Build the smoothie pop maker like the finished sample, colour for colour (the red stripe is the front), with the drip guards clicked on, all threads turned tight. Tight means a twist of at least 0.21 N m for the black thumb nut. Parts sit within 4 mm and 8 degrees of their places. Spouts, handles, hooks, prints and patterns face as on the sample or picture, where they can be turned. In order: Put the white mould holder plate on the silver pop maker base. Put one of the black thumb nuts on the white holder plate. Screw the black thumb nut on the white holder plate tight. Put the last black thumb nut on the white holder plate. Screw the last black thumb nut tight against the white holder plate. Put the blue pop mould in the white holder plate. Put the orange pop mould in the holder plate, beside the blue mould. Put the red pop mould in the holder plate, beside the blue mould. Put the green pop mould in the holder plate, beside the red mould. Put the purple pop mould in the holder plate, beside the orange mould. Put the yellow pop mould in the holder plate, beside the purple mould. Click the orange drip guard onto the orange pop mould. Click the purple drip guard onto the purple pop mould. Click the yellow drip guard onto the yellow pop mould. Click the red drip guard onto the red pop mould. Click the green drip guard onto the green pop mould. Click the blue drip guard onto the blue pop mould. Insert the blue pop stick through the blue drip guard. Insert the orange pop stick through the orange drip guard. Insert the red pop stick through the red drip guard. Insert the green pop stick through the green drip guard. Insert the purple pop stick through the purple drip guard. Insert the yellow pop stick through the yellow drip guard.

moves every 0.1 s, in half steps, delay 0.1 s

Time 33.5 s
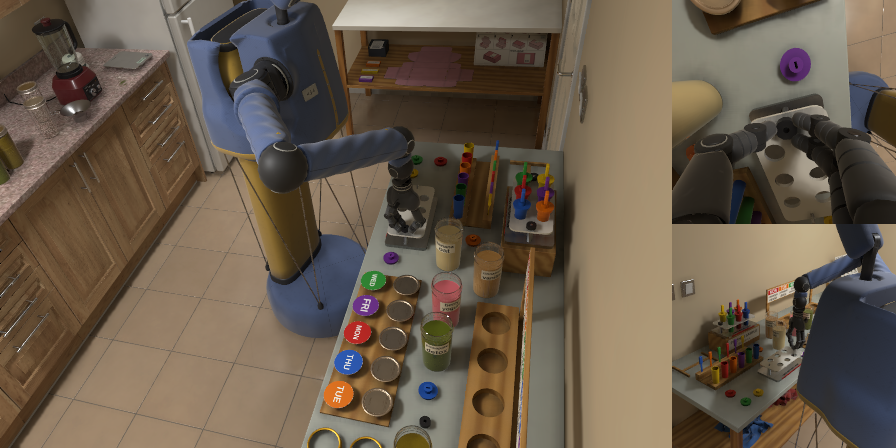C543 R522827592504600506417500556018t500479676i515520678m485521678e445700520

R499496503e497506499
R499496503e493508497
hold
hold
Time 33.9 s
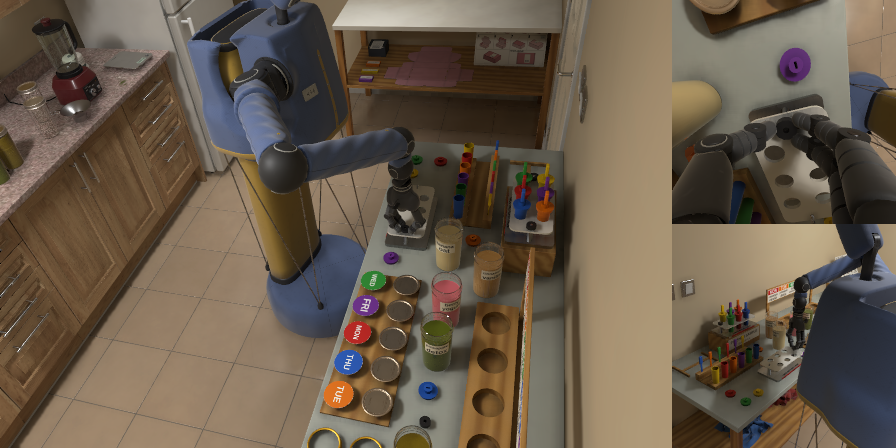C543 R522827592504600506417500556018t500479676i515520678m485520678e445700520

hold
hold
R498498501498516501500
R498498501498532501500
R498498501500536500500
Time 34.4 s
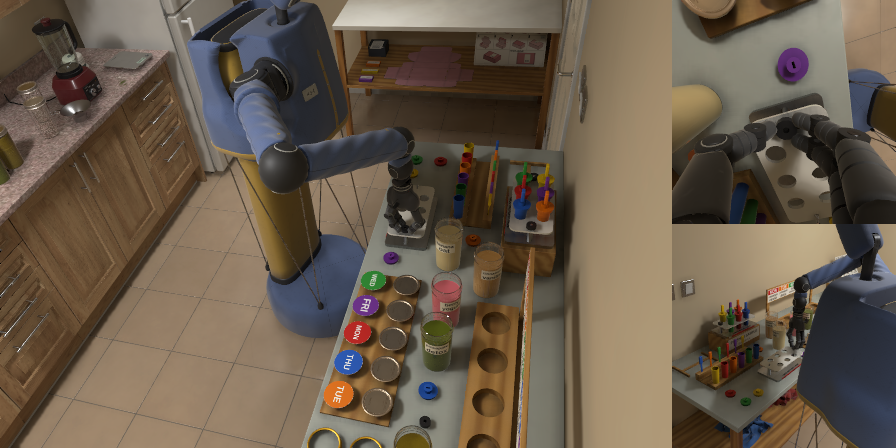C543 R522827592504600505424500565018t500479676i515519678m485520678e445701520

R498498501500536500500
R498498501499538498500
R498498501499538498500e494500499
R498498501500538500500
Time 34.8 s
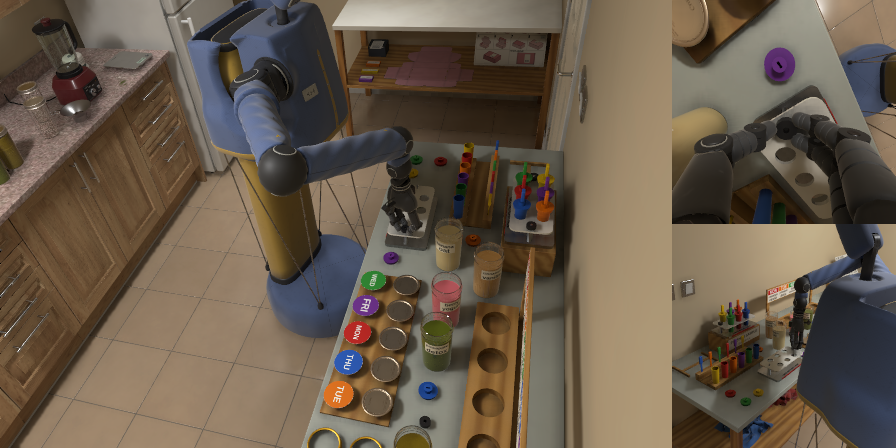C543 R521827592506600504444500583018t500479676i515519678m485521678e444701520

R499498503500536500500
R498498501500536500500
R498498501498538501500
R499498503498538501500
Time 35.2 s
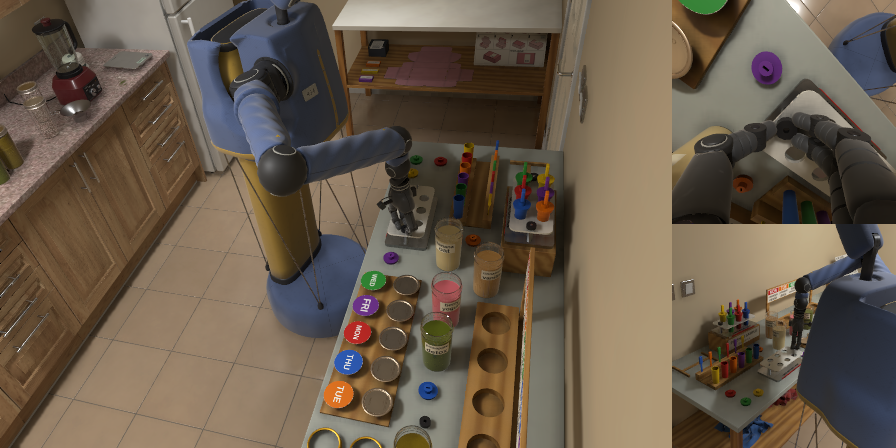C543 R521827592506600503468500595018t500479676i515520678m485521678e445702520

R498498504498536501500
R497498502499536498500e497502499
R497498502499538498500
R497498502500538500500
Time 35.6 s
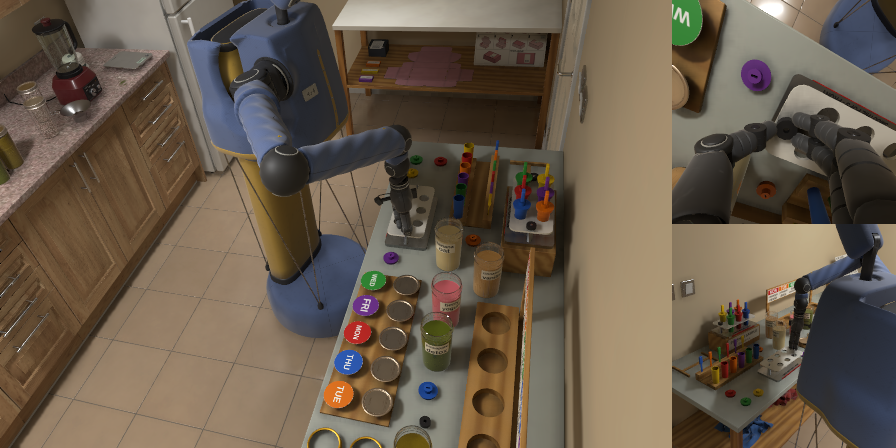C543 R521827592507600500495500600018t500479676i515520678m485521678e446702520

R499498503500536500500
R499498503498536501500
R498498504498536501500e509500503
R499498503500536500500
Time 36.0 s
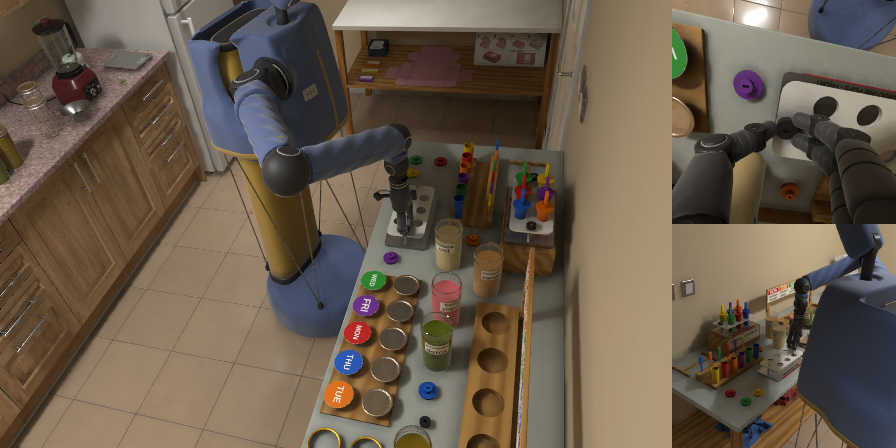C543 R521827592506600498525500597018t500479676i515520678m485521678e447702521

R499498503500538500500
R497498502500538500500
R499498503497534499500
R499498503497522499500
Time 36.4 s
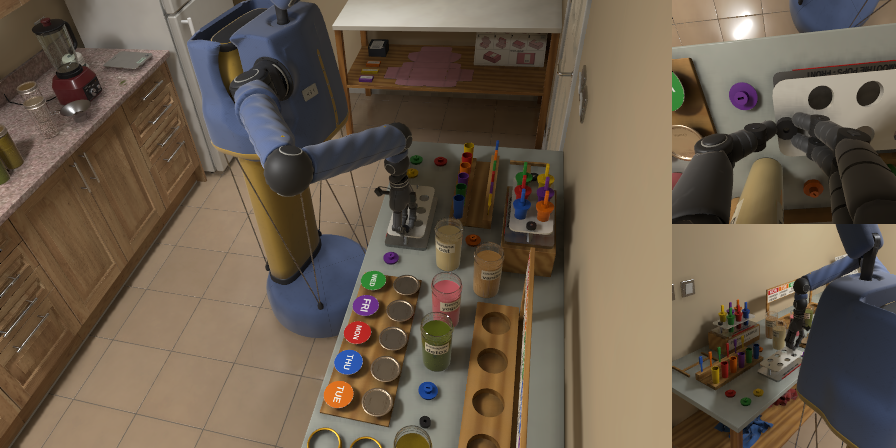C543 R521827592506600497547500588018t500479676i515520678m485521678e449703521

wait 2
Rt500510496i500491497m500491497
Rt500504499i500497499m500497499
Rt500499500i500501500m500501500
Rt500498500i500502500m500502500
Rt500497500i500503500m500503500
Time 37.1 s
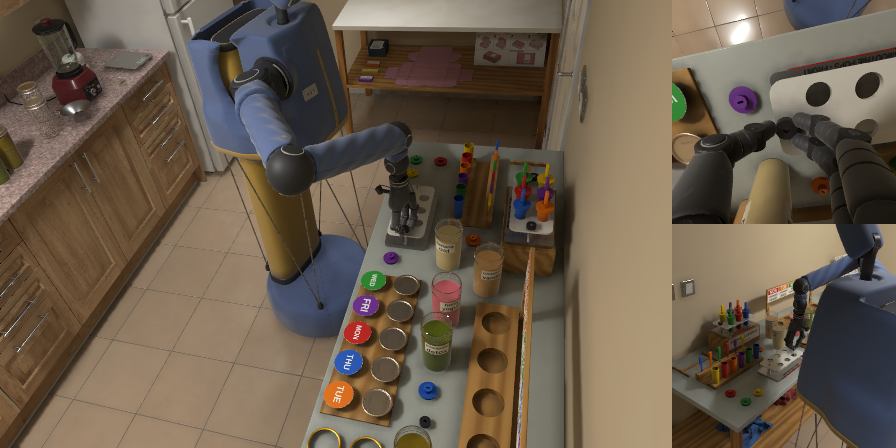C543 R521827592506600496550500587022t500478677i515521678m485522678e449703521

Rt500496500i500504500m500504500
Rt500495500i500505500m500505500
Rm500503500
Ri500502500m500501500
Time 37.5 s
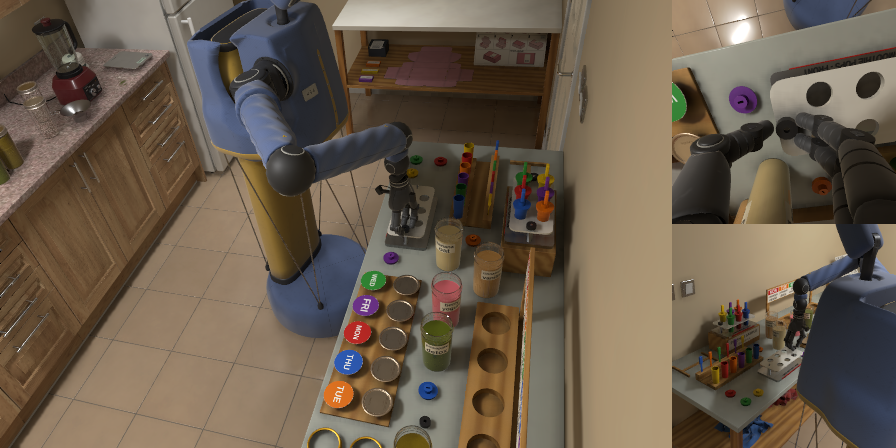C543 R521827592506600496550500587030t500473677i515526678m485527678e449703521

hold
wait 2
R499496503501498502500
R499496503502488503500e496496501
R501498502503478508500
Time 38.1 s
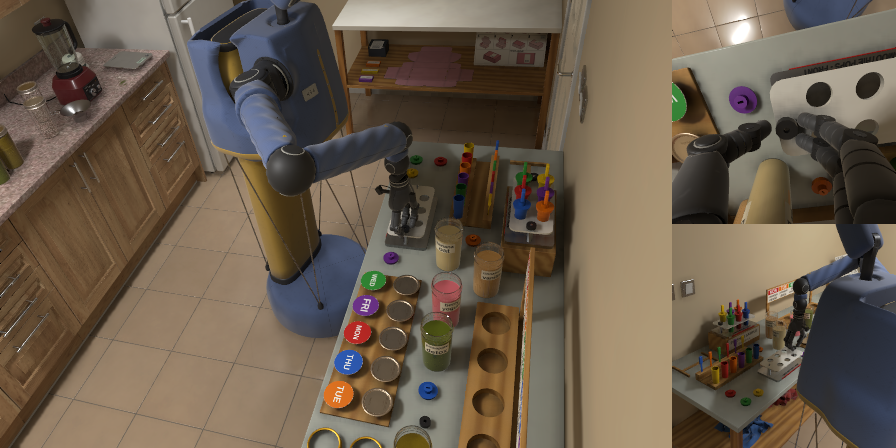C543 R521827592505600497549500587032t500472677i515527678m485527678e449702521

R501498502504474509500
R501498502504476507500
R499498503502484503500
hold
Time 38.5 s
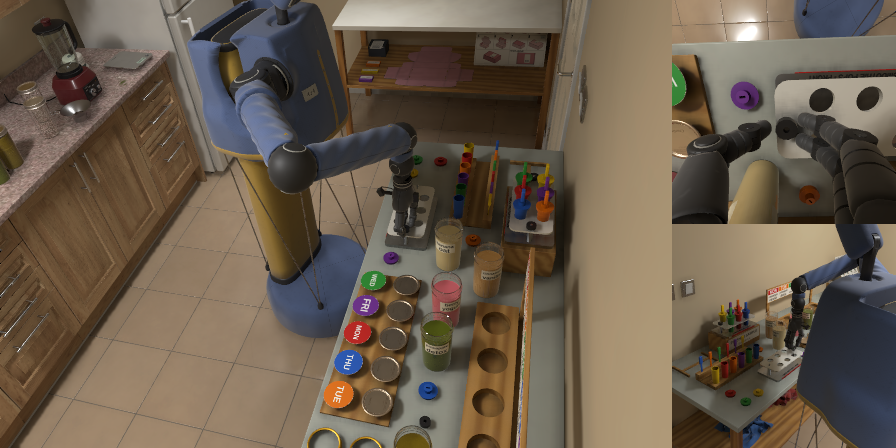C543 R521827592500600500532500595032t500472677i515527678m485527678e450702522

hold
hold
hold
Rt500504500i500495500m500496500
R499496503500508500500t500512500i500488500m500488500
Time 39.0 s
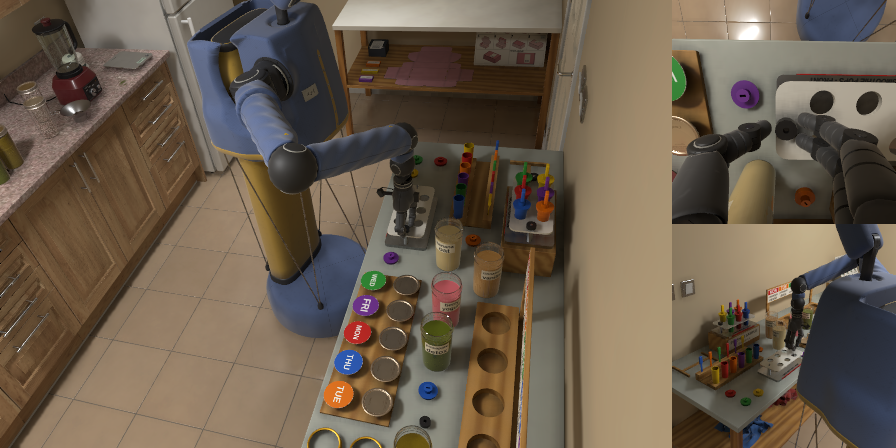C543 R521827592500600500532500595031t500473677i515526678m485526678e450702522

R499496503500532500500t500512500i500488500m500488500
R498498504498560501500t500501500i500498500m500499500e498508497
R498498504498582501500t500503498i500497498m500498498
R498500504500594500500t500508495i500494496m500494496e493508497
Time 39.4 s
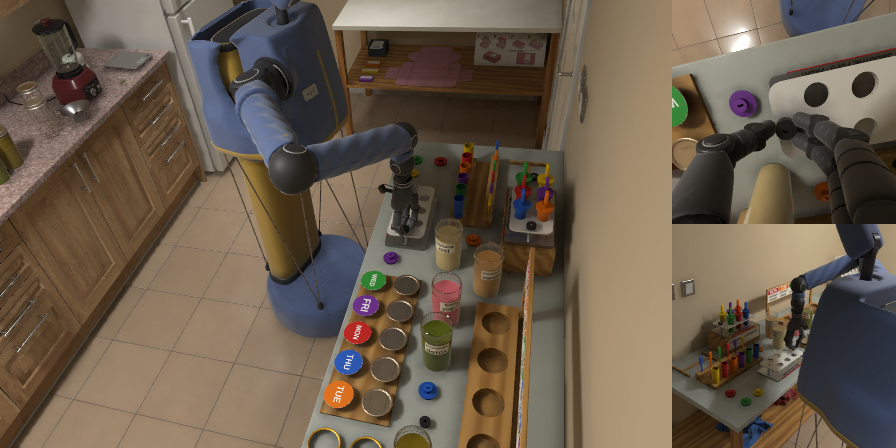C543 R521827593500600500572500570021t500478677i515520678m485522678e451703521

R498500504500598500500t500511495i500492496m500491496
R498496504500598500500m500492497
R499496503498598501500t500511496i500491497m500491497e495512496
R501496504498598501500m500491498
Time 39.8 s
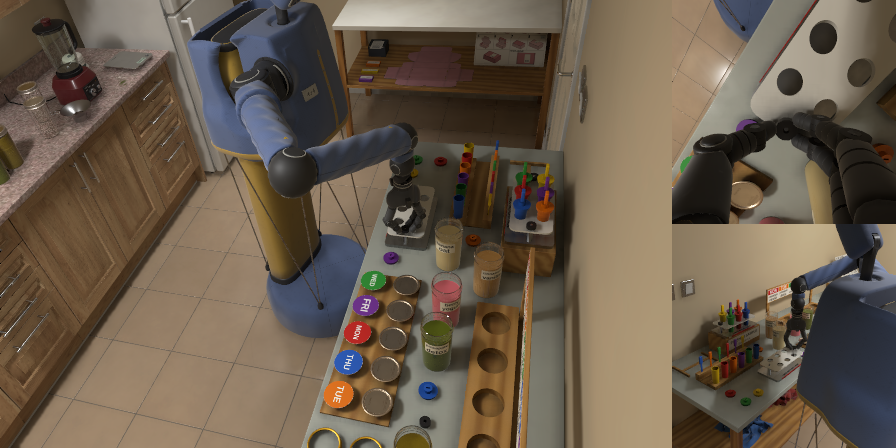C543 R521828593500600500599500514019t500479676i515520678m485521677e450705521

R501496504497590499500e499508498
R499496503499578498500
R499496503500556500500
R499496503500528500500
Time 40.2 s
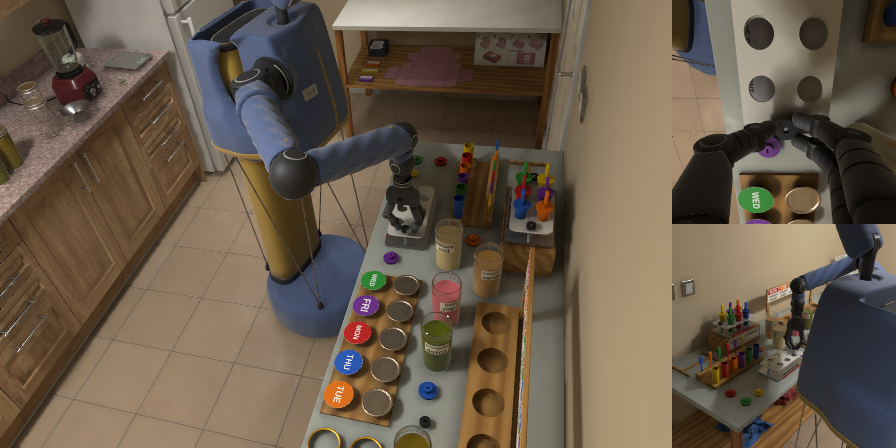C543 R521828593500600500591500459019t500479676i515520678m485521678e450707521

hold
hold
Rt500509497i500493498m500493498
R498496501500492500500t500503499i500497499m500497499
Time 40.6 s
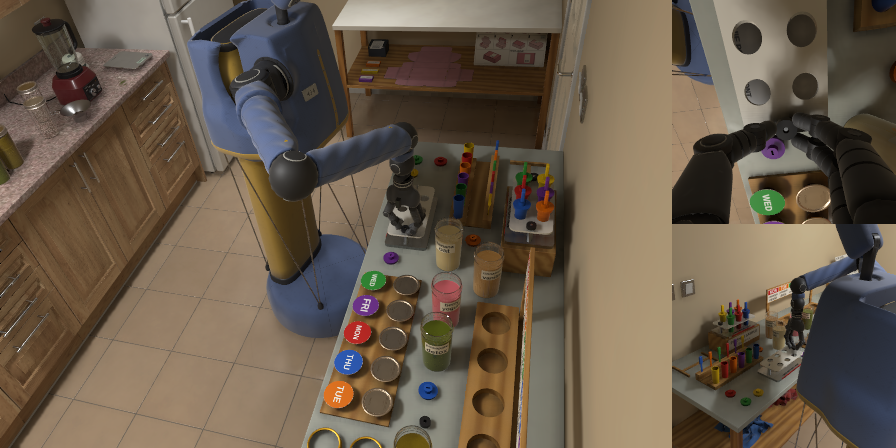C543 R521828593500600500590500456019t500479676i515520678m485521678e450707521

R498496501500466500500t500499500i500501500m500501500e494494499
R498496501500436500500t500498500i500502500m500502500
R500496500500416500500t500497500i500503500m500503500e498492501
R500498500500406500500t500497500m500503500
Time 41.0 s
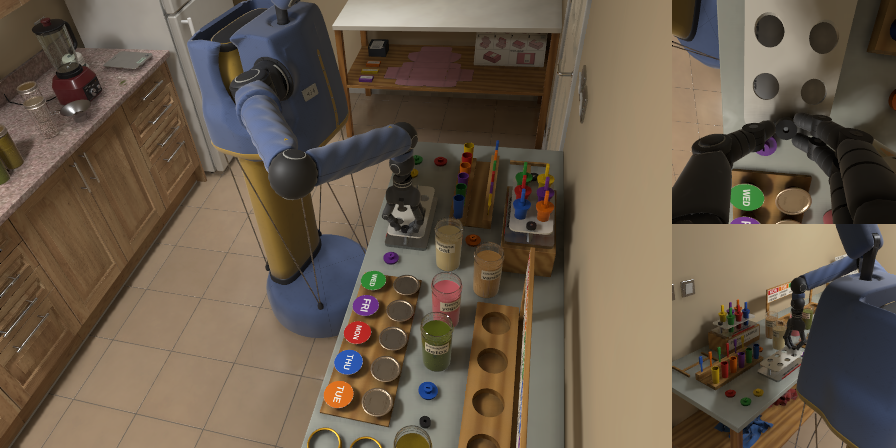C543 R521827593500600500600500493024t500476676i515523678m485523678e450705521

R500498500500404500500e498492501
R498498501500404500500i500501500m500502500
R501496502500404500500t500499500i500501500
R499498503500404500500i500501500e498494501
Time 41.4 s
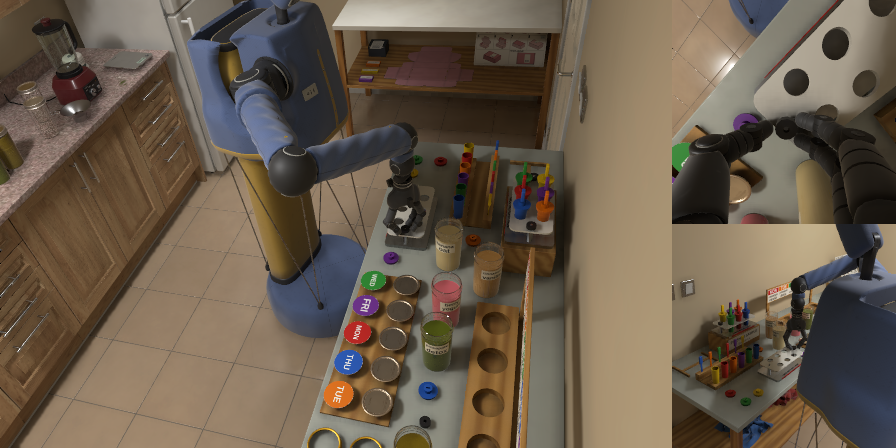C543 R521827593500600500574500567028t500474676i515524678m485525678e450704521

R501498502500404500500t500499500i500501500
R501496502500404500500e498492501
R501496502500404500500
R501496502500404500500e498492501
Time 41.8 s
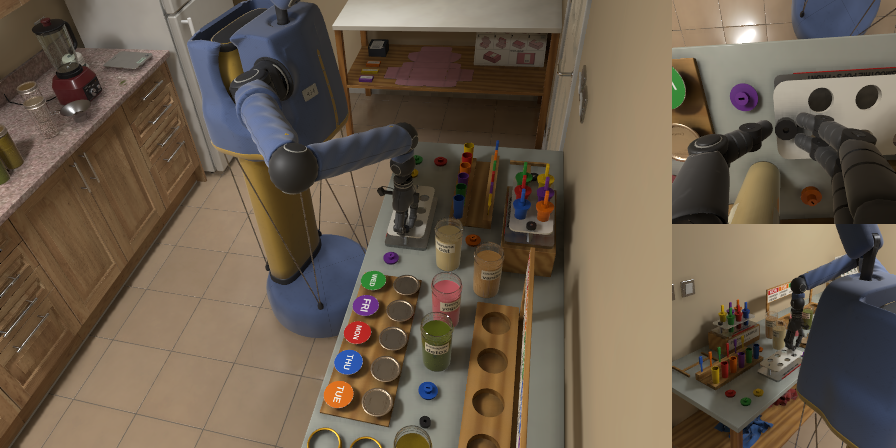C543 R521827592500600500513500599029t500473676i515525678m485525678e451702522

R501498502500404500500
R501498502500404500500e497490499
R502498503500404500500
R502496503500404500500
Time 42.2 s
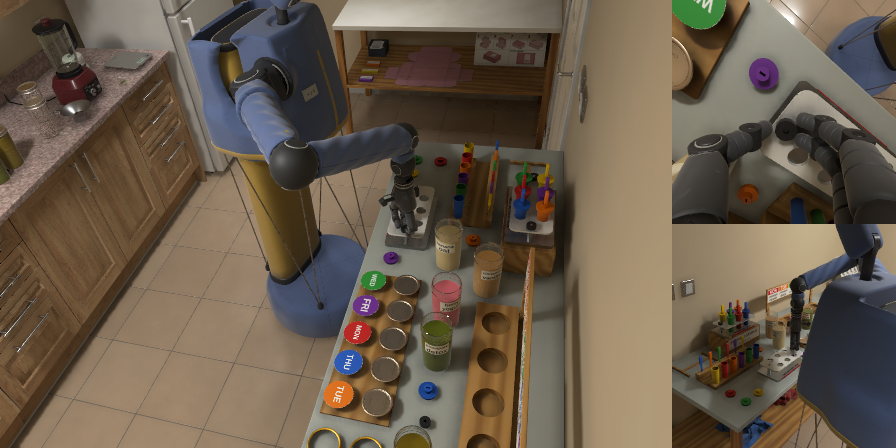C543 R522827592500600500445500584030t500473676i515525678m485525678e452699522

R501498504500404500500e501492502
R501496504500404500500
R501496504500404500500
R501498504502404499500e496494501
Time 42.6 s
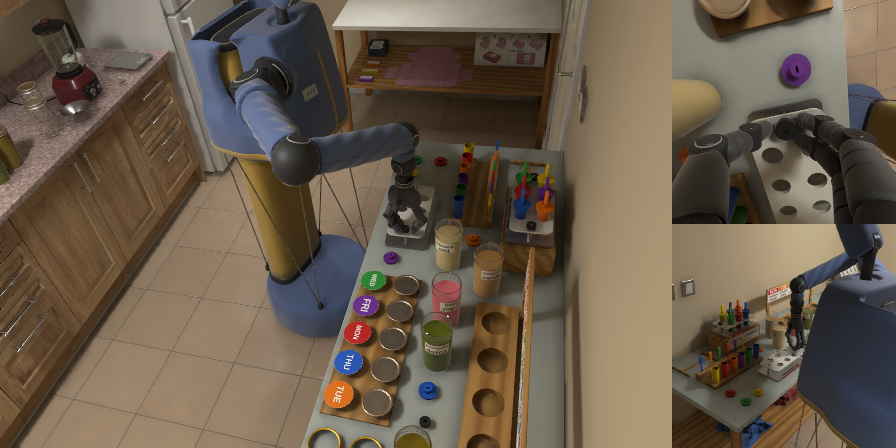C543 R522827593500600500407500536030t500473676i515525678m485525678e453697523

R501498504502404499500
R499496506500402500500e502490503
R498496504500400500500
R498498504500400500500e498488501
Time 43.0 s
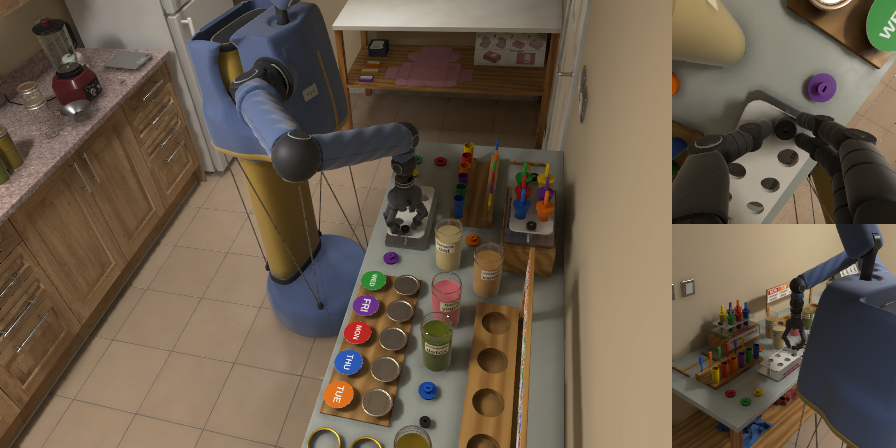C543 R522827593500600500410500457030t500473676i515525678m485525678e454695524

R498498504500400500500
R499496506500402500500
R499496506500404500500e497492499
R498498504500404500500
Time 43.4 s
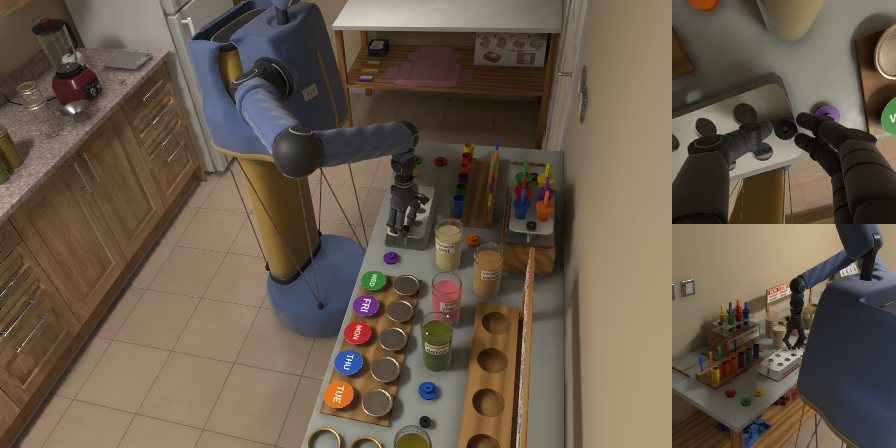C543 R522827593500600500452500412030t500473676i515525678m485525678e455692525

R498498504500404500500e498488501
R497498502501404502500
R497496502500404500500
R497496502502408499500e493494500
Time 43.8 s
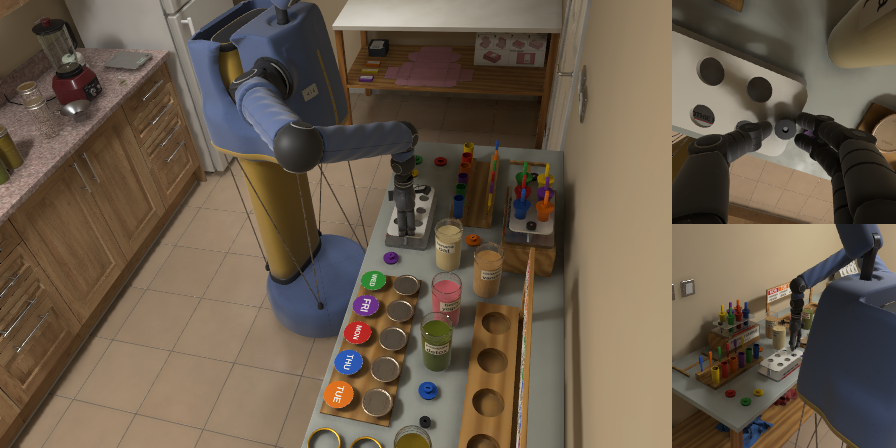C543 R521827594500600500529500404030t500473676i515525678m485525678e455690526

R497498502502420499500
R498498501500440500500
R499498503500468500500
hold
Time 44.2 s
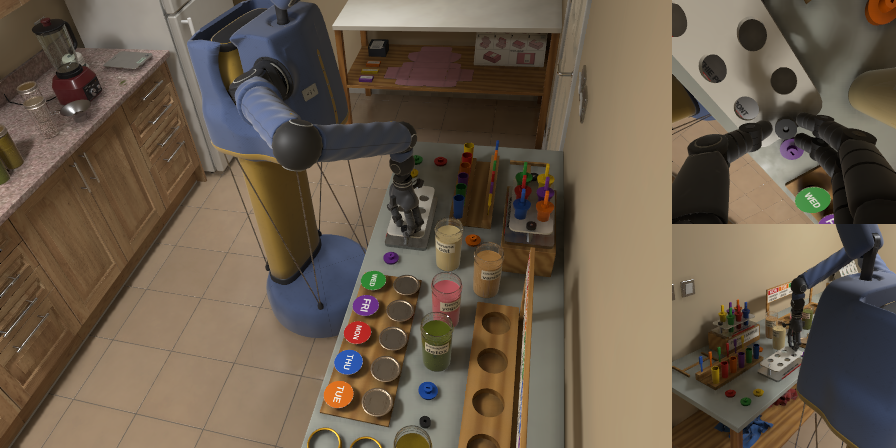C543 R521827594500600500561500421030t500473676i515525678m485525678e455689526

hold
Rt500502500i500497500m500497500
R499498503500508500500t500510500i500489500m500489500
R499498503500534500500t500511500i500488500m500488500
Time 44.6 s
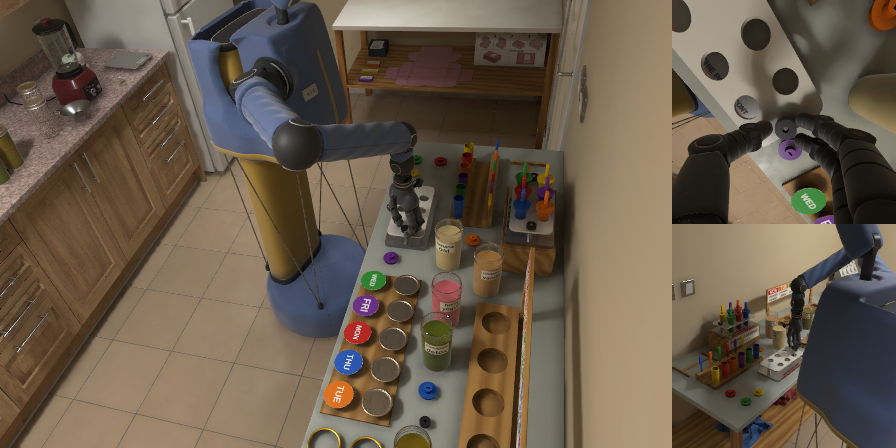C543 R521827594500600500557500418021t500477677i515520679m485521679e455689526

R499498503498562501500t500501500i500499500m500499500e498506497
R501498504498584501500t500503498i500498498m500498498
R502498503498596501500t500508495i500495496m500495496e496512493
R501498502500600500500t500510495i500493496m500492496
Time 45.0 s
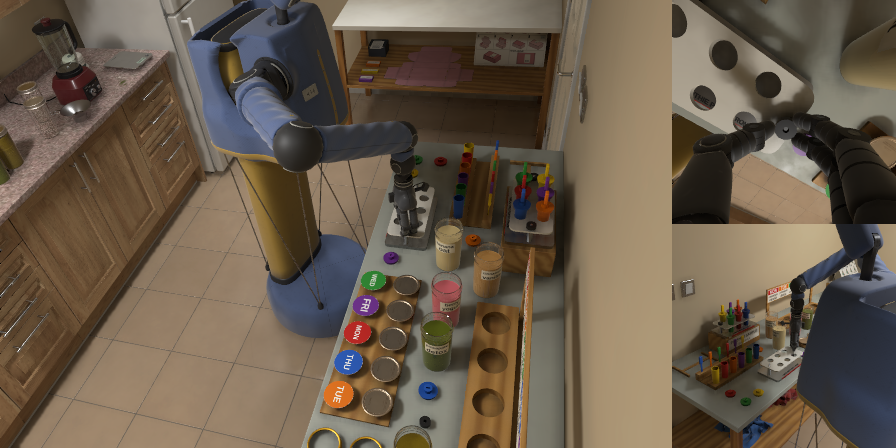C543 R521828594500600500508500400020t500478676i515520678m485521678e455690526

R501496502499600498500t500511496i500491497m500490497e490514492
R501496502497600499500i500492498m500491498
R501496502498600501500m500492498e498512497
R503496501500600500500
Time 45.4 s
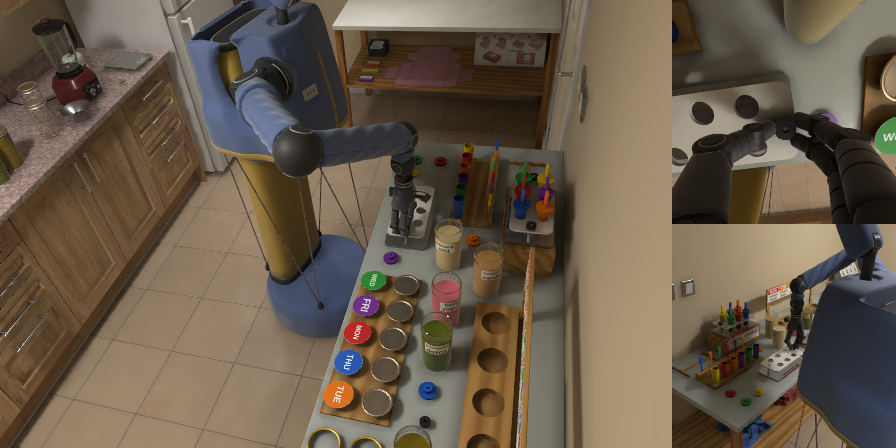C543 R522828593500600500439500421019t500478676i515519678m485520678e455693525

R500496500500600500500e488512493
R500496500497600499500
R500496500497600499500
R500498500500602500500e487516492
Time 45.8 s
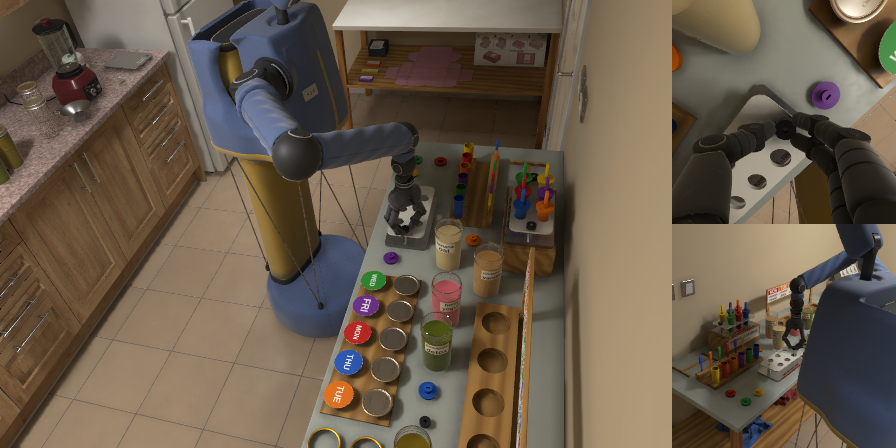C543 R522828593500600500402500482019t500478676i515519678m485520678e454696524

R499498498500600500500
R499496498498600501500
R497496499498600501500e491512494
R497498499497600499500
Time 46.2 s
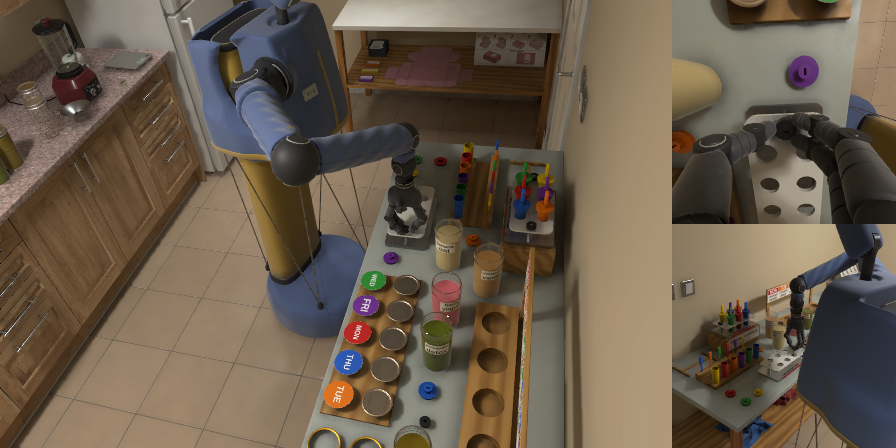C543 R522828593500600500415499553019t500478676i515519678m485520678e452698523

R497498499497600499500e491512494
R497496499500596500500
R497496502500596500500e488512493
R497498502498596501500
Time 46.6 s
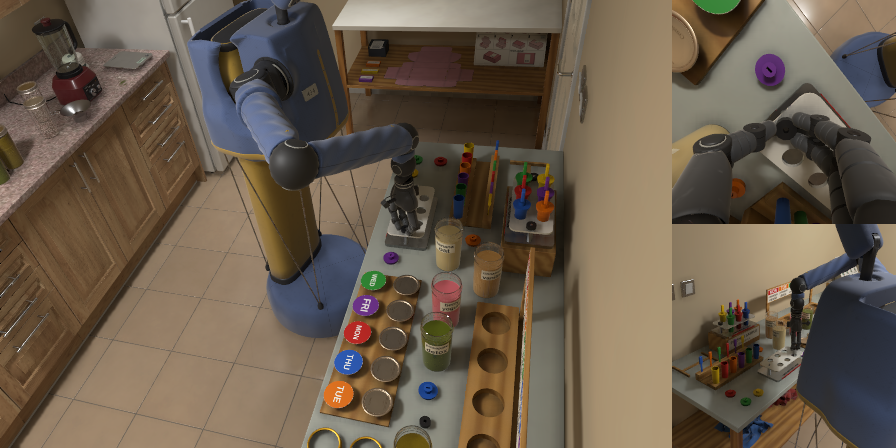C543 R521828592500600500472500596019t500479676i515520678m485520678e451701522

R497498502498596501500e495510496
R497496502498596501500
R497496502500596500500e489510495
R497498502500596500500
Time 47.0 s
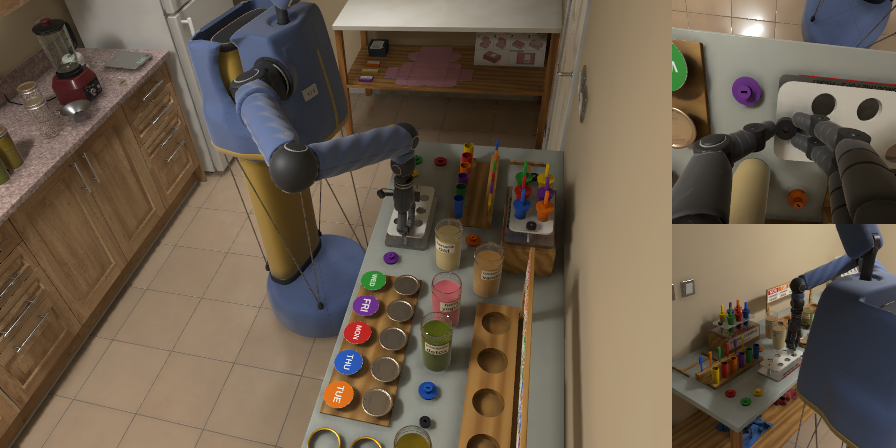C543 R521828592500600500548500588019t500479676i515520678m485520678e451702522

R496498505498596501500
R498496504498596501500e496510498
R498498504498596501500
R498498504497596499500
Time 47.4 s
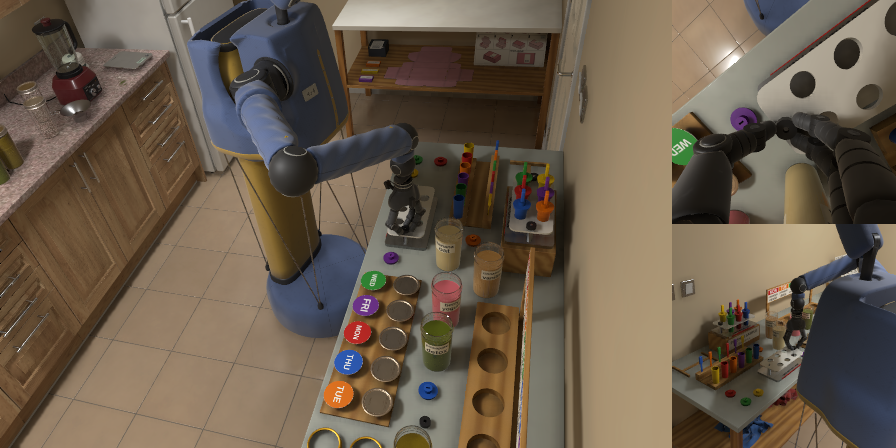C543 R521828593500600500594500535019t500479676i515520678m485520678e450704521

R499496506499596498500e492510496
R499498506500594500500
R501498504500586500500
R501496504498572501500e499508498
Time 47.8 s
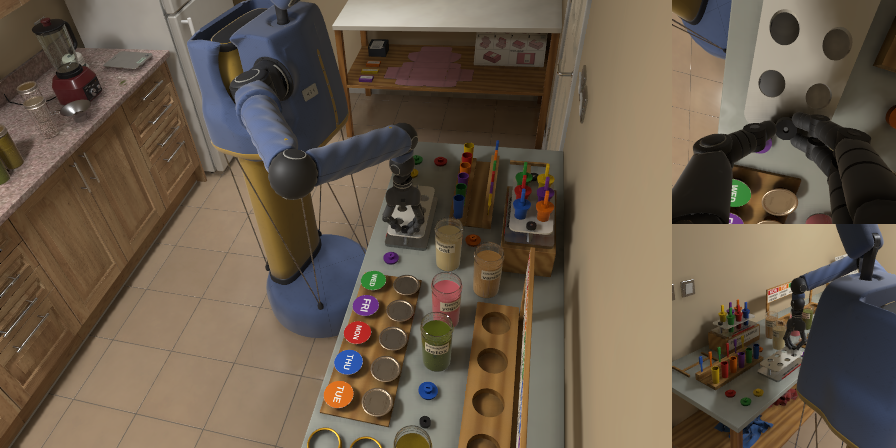C543 R521828593500600500597500477019t500479676i515520678m485520678e450707521

R499496503498546501500
R499496503500518500500
hold
hold
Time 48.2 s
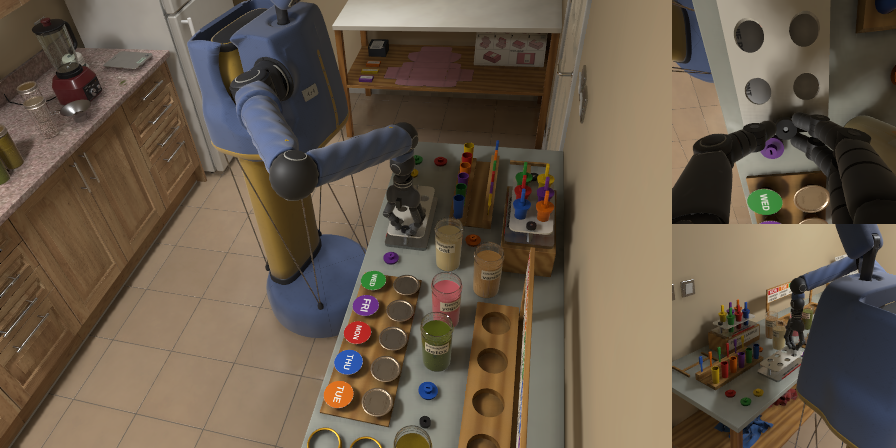C543 R521828593500600500591500458019t500479676i515520678m485520678e450707521

hold
Rt500509497i500493497m500493497
R499496503500494500500t500504499i500497499m500497499
R499496503500466500500t500499500i500501500m500501500
R498496501500438500500t500498500i500502500m500502500e498494501
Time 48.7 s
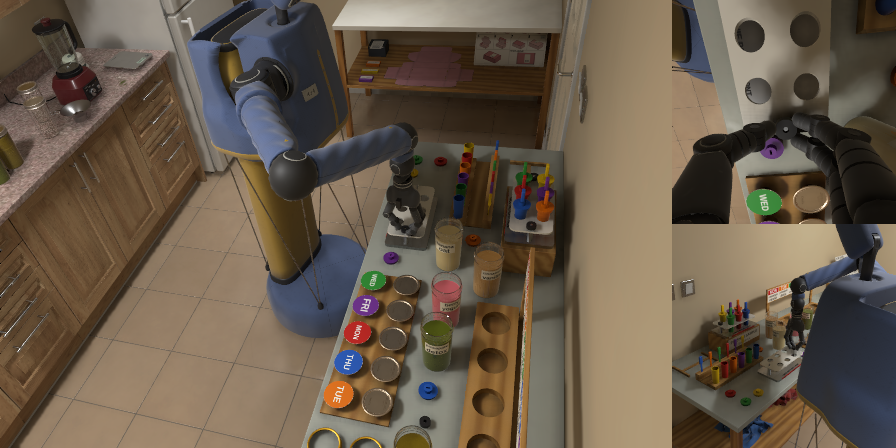C543 R521828593500600500593500462020t500478676i515520678m485520678e450707521

R498498501500418500500t500497500i500503500m500503500
R498498501500408500500t500497500i500503500m500503500e494492499
R498498501500404500500m500503500
R500496500500404500500
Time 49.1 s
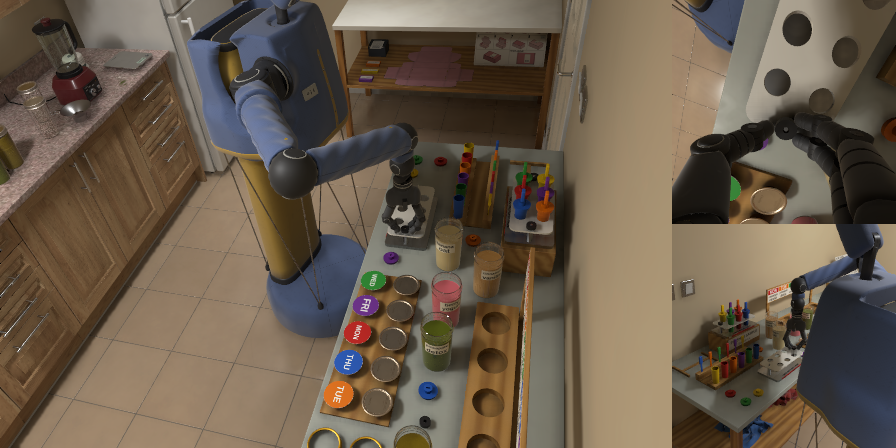C543 R521828593500600500597500522026t500475676i515524678m485523678e450705521

R501498502500406500500i500501500m500502500e497490499
R501498502500406500500i500501500
R501496502500404500500t500499500
R500496500500404500500e498496501
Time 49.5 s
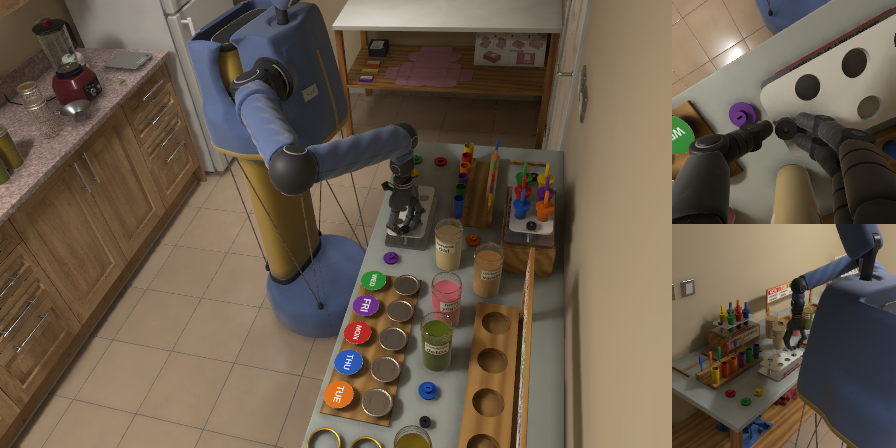C543 R521828593500600500553500585029t500474676i515525678m485526678e451703521

R500498500500404500500
R501498502500404500500e497490499
R501498504500404500500
R502496503500404500500
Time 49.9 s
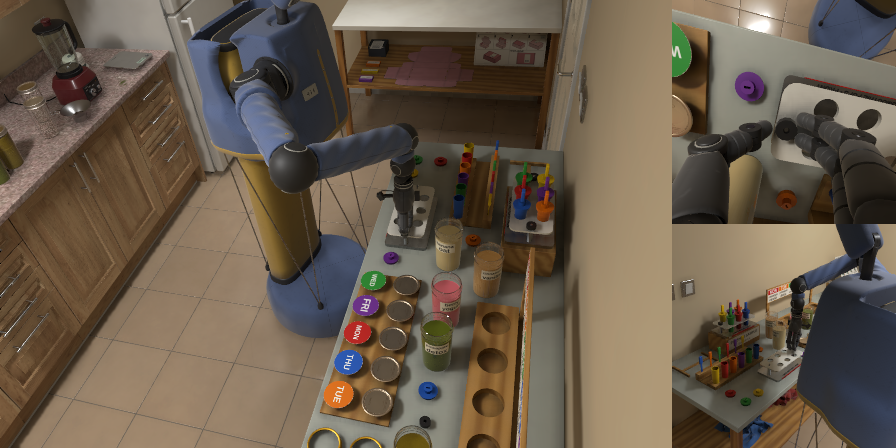C543 R521828592500600500485500599030t500473677i515525678m485526678e451701522

R502496503500402500500e501492502
R502498503500400500500
R502496503500400500500e501490502
R501498504500400500500
